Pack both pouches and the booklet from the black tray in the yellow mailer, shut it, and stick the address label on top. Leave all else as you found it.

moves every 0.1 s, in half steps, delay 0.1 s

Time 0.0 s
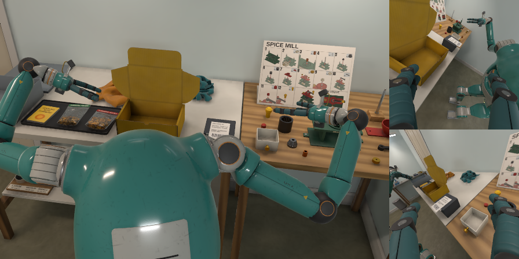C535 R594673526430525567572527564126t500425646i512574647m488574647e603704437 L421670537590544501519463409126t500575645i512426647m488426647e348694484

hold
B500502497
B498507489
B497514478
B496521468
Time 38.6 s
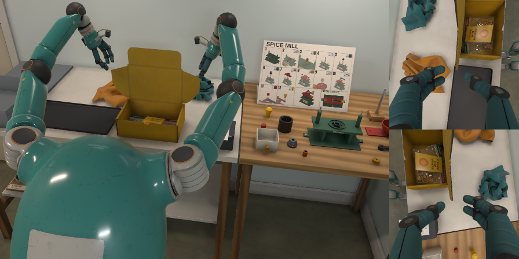C535 R519667585466592521522486597033t500474645i512525647m488525647e538649508 L421668601539592509490514402035t500526645i512475646m488475646e375647532

R471532499502500501500 L528530494
R466536500 L531534496
R467530503t500503500i500496500m500496500 L531530496t500496500i500504500m500504500
R467528503t500504500i500495500m500495500 L531530493t500495500
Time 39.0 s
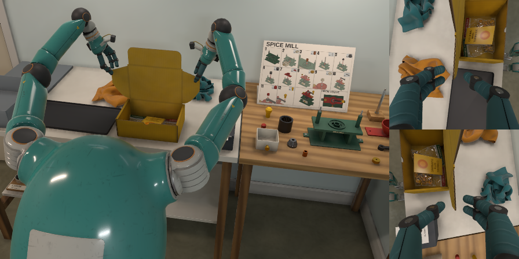C535 R515672585466592521522485597033t500474645i512525647m488525647e541655508 L425673600539592509490514402035t500526645i512475646m488475646e374651533

R470528505t500504500i500495500m500495500 L528526494i500505500m500505500
R483518502t500504500i500495500m500495500 L517516498t500495500i500505500m500505500
R495506502t500504500i500495500m500495500 Lt500495500i500505500m500504500
Rt500504500i500495500m500495500 Lt500495500i500505500m500505500
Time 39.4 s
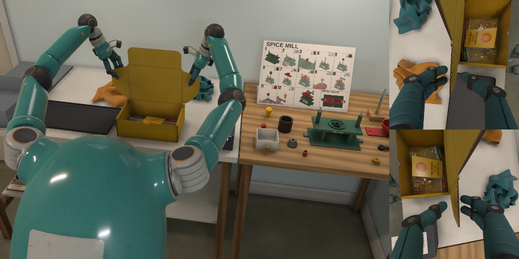C535 R509677586466592521522485597023t500479645i512519647m488519647e540658509 L431678599539592509490514401023t500521645i512481646m488481646e374654534

Rt500504501i500495500m500495500 Lt500495500i500505500m500505500
Rt500504501i500495500m500495500 Lt500495500i500505500
Rt500504500i500495500m500495500 L500500500502500501500t500495500i500505500m500505500
Rt500506500i500495500m500495500 Lt500495500i500505500m500505500
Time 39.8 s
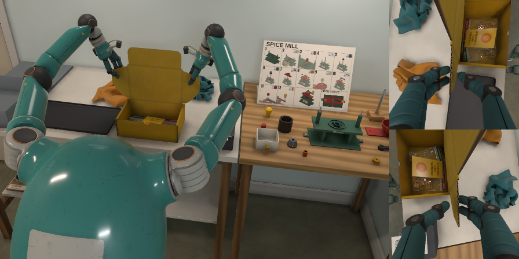C535 R509677586466592521522485597013t500484646i512513647m488513647e540658509 L431678599539592509490514402012t500515645i512486646m488486646e374654534

Rt500506500i500494500m500494500 Lt500495500i500505500m500505500
Rt500505500i500494500m500494500 Lt500495500i500505500m500505500
Rt500506500i500494500m500494500 Lt500495500i500505500m500505500
Rt500502499i500498499m500499499 Lt500501500i500505500m500505500
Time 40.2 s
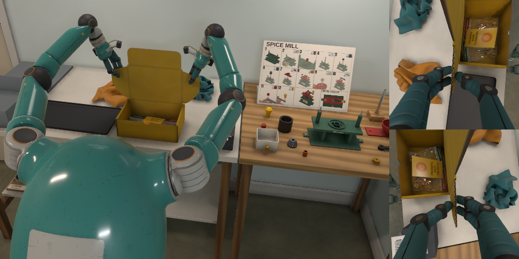C535 R509677586466592522522485597002t500489646i512509647m488508647e540658509 L431678599539592510490515402002t500510645i512491647m488490647e374655534

Rt500505498i500496498m500497498 Lt500498499i500502499m500501499
Rt500509495i500493496m500494496 Lt500494497i500504498m500504498
Rt500511495i500492496m500492496 Lt500488495i500506497m500505497
R499500497499506502500t500509496i500493497m500493497 L501500498498494499500i500506497m500506497
R497500492497516501500 L500500496496484498500t500491496
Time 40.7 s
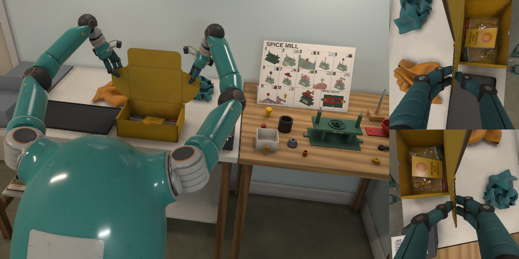C535 R509677586466592521522485597000t500491645i512507647m488507646e540658509 L431678599539592510490515402000t500509645i512493647m488492646e374655534

R497500489495524502500t500508497m500494498 L500500491496476500500
R495500488495532502500t500507497i500494498 L500500487495468502500t500493497
R495502488495534502500i500495498 L501500485494466499500i500505498
R493502487495530502500 L503500486494470499500i500504498
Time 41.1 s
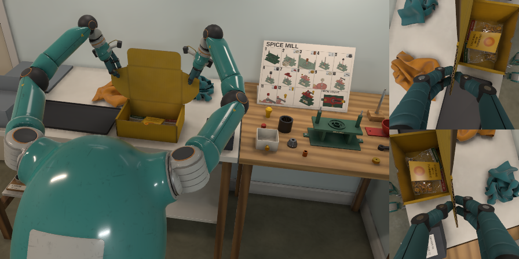C535 R508677585469592524538489592000t500491645i512506646m488508647e543660508 L431678597537592513506511401000t500508645i512493646m488491647e371655533

R492500489494530503500i500497498 L504500488494470499500t500494497
R492500489493532505500t500506497 L506500488494468499500m500508497
R489500490494532503500i500497499m500493497 L506500488495468497500i500503499m500507497
R488500489495530504500 L508500488495470497500
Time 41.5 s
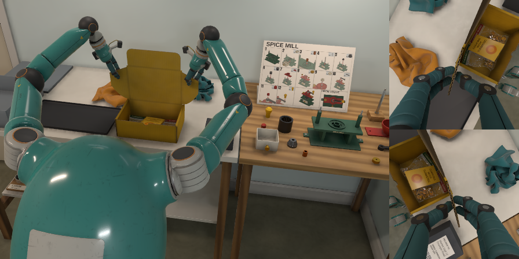C535 R508677582473592527559494581000t500491645i512506646m488509647e546661506 L431678594534593517530507405000t500508645i512494646m488490647e367656532

R487500491495530504500 L511500488493470496500
R486500493495530506500t500505498m500491497 L511500488493470496500t500495498
R484500492496532507500 L513500489494470495500m500510497
R484500492496532507500m500490496e499508502 L513500489494470495500
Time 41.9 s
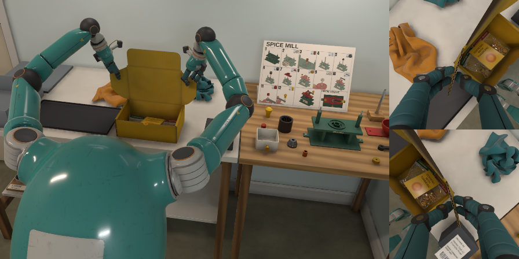C535 R506677580477593529574497568000t500492645i512506646m488510647e547662506 L431678592531593520548503412000t500507645i512493646m488489647e365656532

R483500494496530507500e496510503 L513500489494470495500
R485500494496528507500 L514500491494470495500
R485500494495530509500 L514500491494470495500
R484500496497532510500 L514500491495470493500
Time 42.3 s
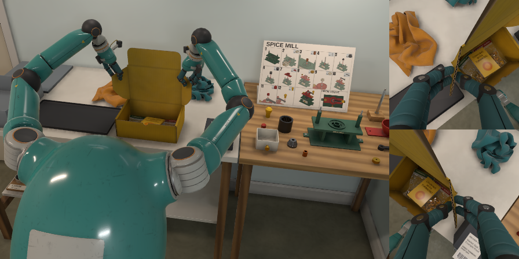C535 R504677579480593532589503546000t500492645i512507647m488508647e547663506 L433678590529593523569496428000t500508645i512493646m488490647e365655532

R484500496497530510500 L514502491495470493500
R484500496498530508500 L513502493495470493500
R483502498498528508500 L514502494497470494500
R485502499498528508500 L513502496497472492500e497496501
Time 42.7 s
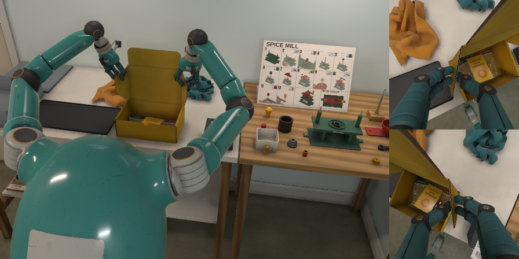C535 R501677578482592534597510524000t500491645i512507647m488508646e547664506 L435678588528592526583490445000t500508645i512493646m488491647e365655532

R486502497500528509500i500494498m500494498 L514502494498472490500e494496499
R485502494503528511500 L513502493501470489500
R484504492508526511500 L512504490506472489500
R483508485513524509500 L510508485508476488500
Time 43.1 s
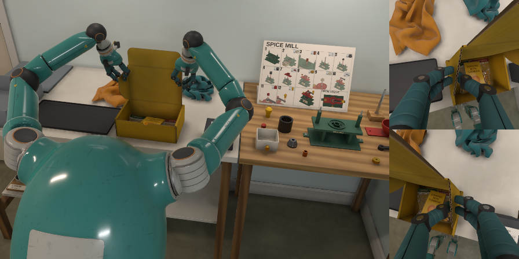C535 R499677577484591539599516503000t500491645i512508647m488507646e547665506 L438678587528591531592484464000t500508645i512493646m488491647e364655531

R483510480519520507500 L507510481514478487500
R487514477524516506500 L505512478520482488500
R490516477527512505500 L501514476522488489500
R490520475527506505500 L499516475524492488500
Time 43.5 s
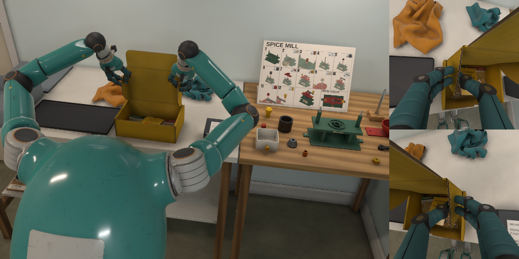C535 R496679574487584553597521490000t500491645i512507647m488507646e552670502 L439680583529585545595479478000t500509645i512493646m488492646e358657529

R491522473527500505500 L499520475526496489500
R491526473529498504500 L498522474529500488500
R494528472532494503500 L498524474531504489500
R496530473531490500500 L497526476530506491500
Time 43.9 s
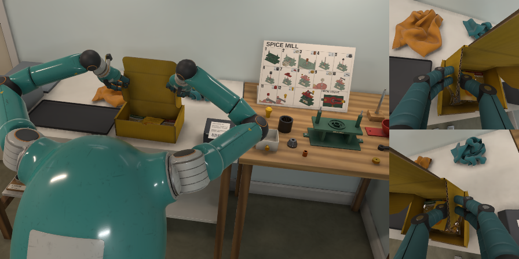C535 R495682568486570570596526492000t500490646i512507647m488507646e560676495 L439683577534571561594475477000t500509646i512493646m488492646e348661525

R499532477530488498500 L496526478527508491500
R499530479529488497500 L495526479527508491500
R501532480528486494500t500504498i500498499m500498499 L497528480529508492500
R501534480527482491500t500501500i500501500m500500501 L497532480531510493500
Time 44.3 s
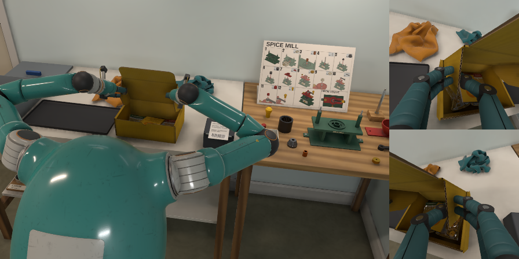C535 R494687563482553583597525505000t500490646i512506647m488507646e568684486 L438688572542555572591474467000t500509646i512492646m488492646e340667520

R504532484525482490500t500499500i500502500m500502500 L496530482530512495500t500493497m500505498
R505528487523484490500t500498500i500503500m500503500 L496526487527512496500
R502520492515488492500t500499499i500501500m500501499 L497518492519508498500
R502510496507494495500t500498499i500502500m500502500
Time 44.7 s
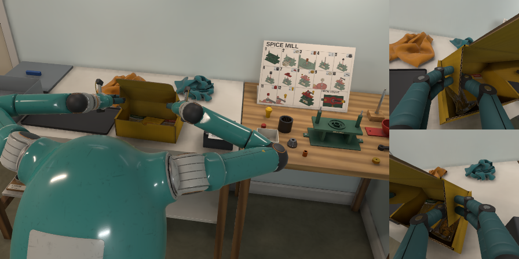C535 R495693559475539589597516521004t500488646i512508647m488508646e574690475 L437694569550537578586478455000t500509646i512492647m488492646e333675514

Rt500491500i500511500m500510501 L501504498
Rt500492500i500513500m500510501 L500502500
Ri500509500
Rm500504500
